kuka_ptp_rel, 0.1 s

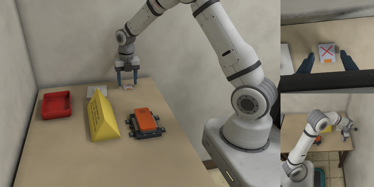R joints 53 34 98 0 48 37, 393 -448 25, 0 0 -100, -100 1 0, 64. Torso joints 389. Base. Camera 556 569 558, -19 -85 -50, -98 22 -1

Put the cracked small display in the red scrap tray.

PTP_REL {A1 0.03, A2 0.25, A3 0.11, A4 0.00, A5 -0.38, A6 -0.03}
GRIP(54.2)
